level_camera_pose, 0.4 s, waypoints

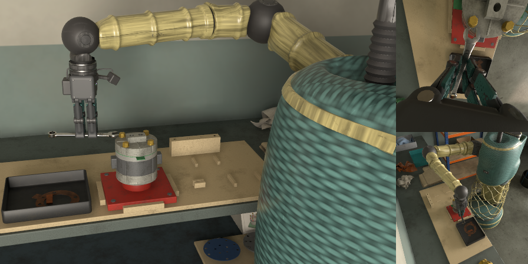R -261 461 1102, 0 100 0, 11 0 -99, 13. Base. Camera 642, 1 38 92, 100 -3 0
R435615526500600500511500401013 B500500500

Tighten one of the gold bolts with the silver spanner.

R436616525500600500510500401000
